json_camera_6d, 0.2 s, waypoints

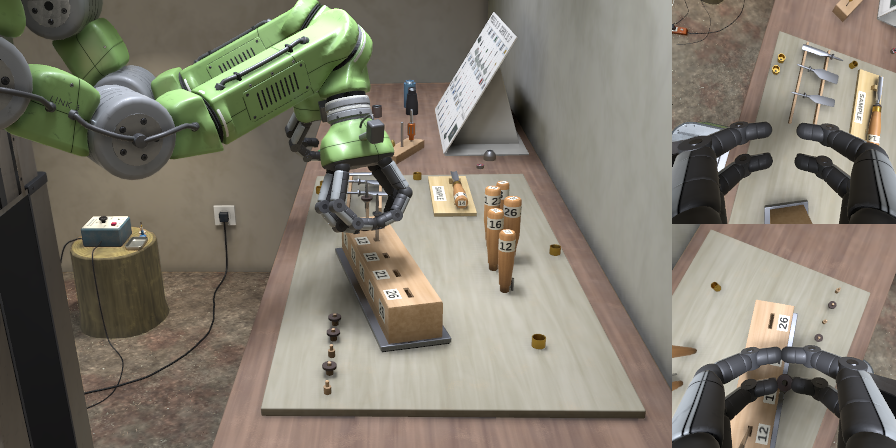R 47 12 1034, 18 98 -1, -93 17 -34, 0, tips 18 -8 130, 18 5 130, -18 15 131, -18 -14 130. L -13 -127 1365, 12 68 73, 97 -24 6, 23, tips 18 19 130, 18 -20 131, -18 -19 131, -18 19 131. Base. Camera 535, -3 -93 -38
{"right": {"position": [0.047, 0.012, 1.034], "rotation": [0.331, -0.070, -0.941, -0.926, 0.169, -0.338], "gripper": 0.000, "thumb": [0.018, -0.008, 0.130], "index": [0.018, 0.005, 0.130], "middle": [-0.018, 0.015, 0.131], "ring": [-0.018, -0.014, 0.130]}, "left": {"position": [-0.013, -0.127, 1.365], "rotation": [-0.215, -0.695, 0.686, 0.969, -0.237, 0.063], "gripper": 0.023, "thumb": [0.018, 0.019, 0.130], "index": [0.018, -0.020, 0.131], "middle": [-0.018, -0.019, 0.131], "ring": [-0.018, 0.019, 0.131]}, "base": [0.000, 0.000, 0.000]}

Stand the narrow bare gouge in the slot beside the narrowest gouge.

{"right": {"position": [0.062, -0.021, 1.060], "rotation": [0.382, -0.080, -0.921, -0.901, 0.188, -0.391], "gripper": 0.000, "thumb": [0.018, -0.007, 0.130], "index": [0.018, 0.002, 0.128], "middle": [-0.018, 0.011, 0.129], "ring": [-0.018, -0.011, 0.129]}, "left": {"position": [-0.018, -0.136, 1.416], "rotation": [-0.386, -0.673, 0.631, 0.917, -0.207, 0.340], "gripper": 0.023, "thumb": [0.018, 0.019, 0.130], "index": [0.018, -0.020, 0.131], "middle": [-0.018, -0.019, 0.131], "ring": [-0.018, 0.020, 0.131]}, "base": [0.000, 0.000, 0.000]}
